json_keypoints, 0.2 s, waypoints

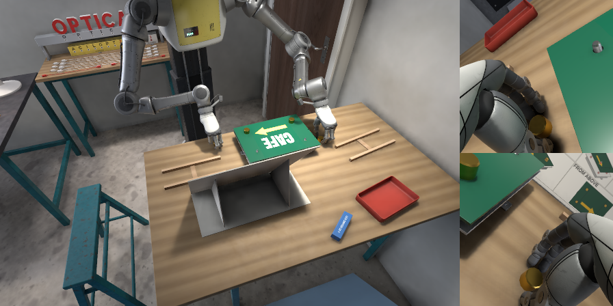R 482 -120 16, 0 0 -100, 99 -14 0, 35, tips 14 25 134, 25 76 135, 6 76 135, -10 43 71. L 701 315 18, 0 0 -100, -100 2 0, 35, tips 14 -25 134, 26 -76 135, 6 -76 135, -11 -43 71. Base. Camera 1284 -437 819, -63 30 -71, 47 88 -4
{"right": {"points": [482.2, -119.8, 135.9, 454.7, -115.8, 15.9, 509.4, -123.3, 15.8], "thumb": [14.4, 24.8, 133.9], "index": [25.4, 76.0, 135.4], "middle": [6.3, 76.4, 135.3], "ring": [-10.5, 43.4, 71.0]}, "left": {"points": [700.9, 315.1, 138.2, 673.7, 315.6, 18.2, 728.6, 314.6, 18.3], "thumb": [14.3, -24.8, 134.1], "index": [25.8, -75.8, 135.2], "middle": [6.2, -76.1, 135.0], "ring": [-10.7, -43.2, 71.1]}, "base": [0.0, 0.0, 0.000]}

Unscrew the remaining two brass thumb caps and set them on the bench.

{"right": {"points": [482.1, -119.7, 141.9, 454.8, -115.8, 21.9, 509.4, -123.3, 21.9], "thumb": [14.3, 25.4, 134.0], "index": [25.4, 75.9, 135.4], "middle": [6.3, 75.8, 135.2], "ring": [-10.5, 43.9, 70.6]}, "left": {"points": [700.8, 315.1, 153.2, 673.7, 315.6, 33.2, 728.6, 314.6, 33.3], "thumb": [14.3, -25.0, 134.0], "index": [25.8, -76.1, 135.2], "middle": [6.2, -76.3, 135.0], "ring": [-10.7, -43.6, 70.4]}, "base": [0.3, -0.2, -0.001]}
